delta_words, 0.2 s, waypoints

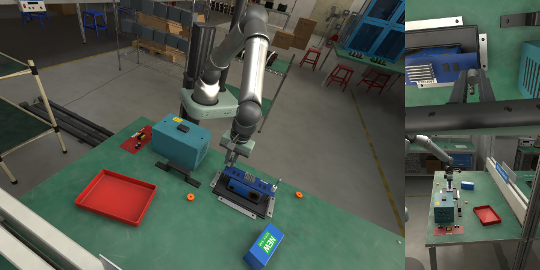R 200 532 512, 0 100 0, -90 0 44, 15. Base. Camera 662, 11 63 77, 98 -17 0

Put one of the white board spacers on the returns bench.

R up 8 tipaway 0 close 14
